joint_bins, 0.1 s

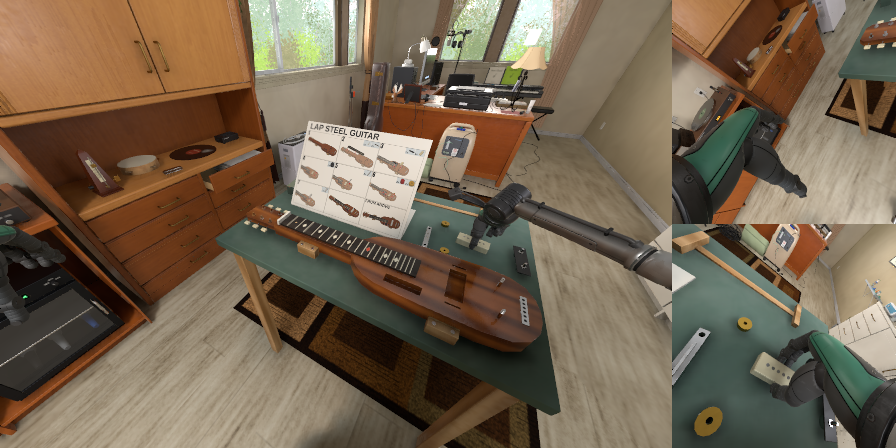R joints 77 54 -76 75 45 -65 67, 643 -410 841, 1 -1 -100, 80 -60 1, 30, tips 15 22 125, 24 67 125, 7 67 125, -10 40 63, -21 39 57. L joints 113 116 -89 135 68 -79 48, 365 452 1008, 1 -1 -100, -88 -47 0, 96, tips 15 12 123, 21 -106 124, 4 -106 125, -13 -107 122, -28 -104 102. Torso joints 226. Base. Head 0 30. Camera 155 0 1289, 78 0 -62, 0 -100 0

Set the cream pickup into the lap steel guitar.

129 129 129 130 129 126 127 41 128 129 128 128 126 128 127 126 128 128 128 127 128 129 127 128 128 128 128 128 128 128 255 128 128 128 128 128 128 128 128 128 128 128 128 128 128 128 128 128 128 128 128 128
